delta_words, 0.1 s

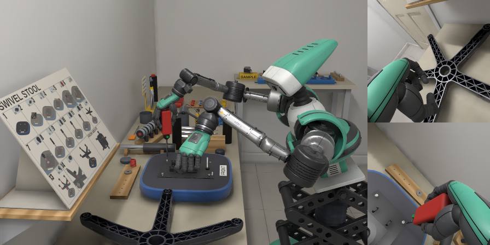R -85 538 1564, 1 100 0, -99 1 -16, 35, tips 8 21 124, 21 70 125, 5 73 126, -13 74 121, -28 68 109. L 1 544 1109, -6 100 2, 59 2 81, 11, tips 18 -29 106, 17 -65 108, 7 -43 74, -10 -40 66, -21 -39 59. Base. Camera 777, -1 32 95, 100 2 0

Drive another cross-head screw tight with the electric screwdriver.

R up 1 near 2 tipaway 0 close 15t507547479i499474491m500484494r501494498l500500500 L right 0 close 1t500499501i500500500m499500499r500500500l500500500 B500500500
